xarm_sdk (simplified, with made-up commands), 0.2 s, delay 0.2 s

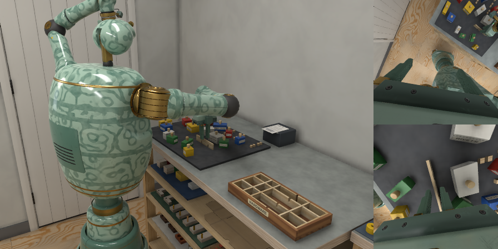R 522 -113 57, 1 -1 -100, 94 -34 1, 22. L 287 240 485, 10 0 -100, 0 -100 0, 110. Base. Camera -712 -1022 680, 72 60 -34, 64 -77 -1
right.set_servo_cartesian([521.6, -113.1, 57.3, 179.6, 0.3, 70.3])
right.set_gripper_position(169)
left.set_servo_cartesian([286.8, 239.8, 485.1, 179.8, -5.5, 0.3])
left.set_gripper_position(850)
base.move(0.0, 0.0, 0.0)

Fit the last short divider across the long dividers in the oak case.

right.set_servo_cartesian([521.6, -112.5, 39.7, 179.5, 0.2, 70.3])
left.set_servo_cartesian([286.7, 239.5, 485.2, 179.8, -5.5, 0.3])
base.move(0.0, -0.2, 0.0)
